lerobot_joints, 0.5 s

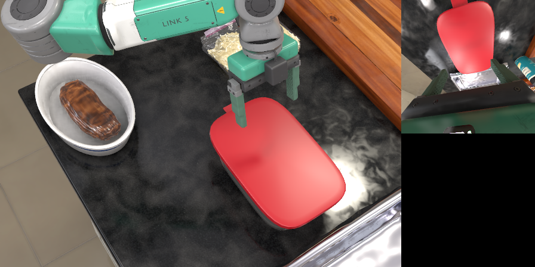R joints 31 87 -75 94 72 -96 60, 582 125 1130, 31 0 -95, 1 100 0, 100. Torso joints 189. Camera 963 -282 1911, -43 30 -85, 54 84 2
{"j1.pos": 30.9, "j2.pos": 87.5, "j3.pos": -75.5, "j4.pos": 93.7, "j5.pos": 72.2, "j6.pos": -95.9, "j7.pos": 59.6, "grip.pos": 91, "t1.pos": 189.3}

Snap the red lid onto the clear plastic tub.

{"done": true}
